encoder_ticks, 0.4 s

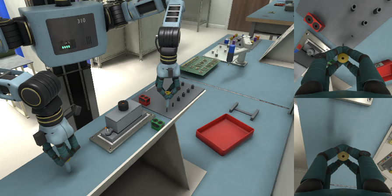R joints 88 45 -93 87 -91 86 -164, 533 -227 65, 0 0 -100, 90 43 0, 0, tips 19 -3 130, 19 4 130, -19 4 130, -19 -2 129. L joints 116 41 -124 99 -72 72 109, 493 195 95, 0 0 -100, 51 86 0, 0, tips 19 5 131, 19 -7 131, -19 -6 131, -19 6 130. Torso joints 679. Base. Camera 997 -270 508, -68 50 -53, 60 80 -2
3055,2557,989,3033,1013,3022,184,0,19,-3,130,19,4,130,-19,4,130,-19,-2,129,3373,2515,637,3174,1224,2863,3283,0,19,5,131,19,-7,131,-19,-6,131,-19,6,130,679,0,0,2048

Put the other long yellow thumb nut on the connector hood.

3110,2546,1022,3049,1049,3094,189,0,19,2,128,19,-5,126,-19,-2,127,-19,4,127,3438,2448,660,3209,1288,2887,3602,0,19,-2,128,19,4,126,-19,3,127,-19,-3,126,680,0,0,2048
